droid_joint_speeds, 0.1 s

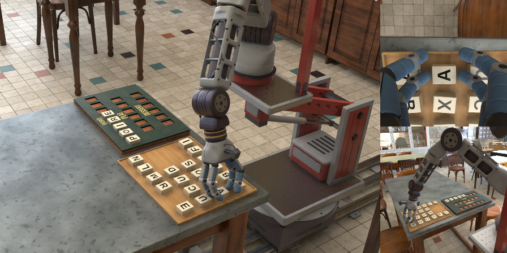R joints -39 46 97 34 29 7, 748 453 32, -1 34 -94, 100 4 0, 41, tips 18 -28 147, 18 29 147, -18 29 146, -18 -29 146. Torso joints 388. Base. Camera 1491 1342 936, -49 -70 -52, -83 55 4

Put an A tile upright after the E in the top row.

[0.00, 0.00, 0.00, 0.00, 0.00, 0.00, 0.71, 0.000, 0.031, 0.000, 0.000, -0.036, 0.001, 0.000, -0.033, 0.009, 0.000, 0.032, 0.010, 0.000, 0.000, 0.000, 0.00]
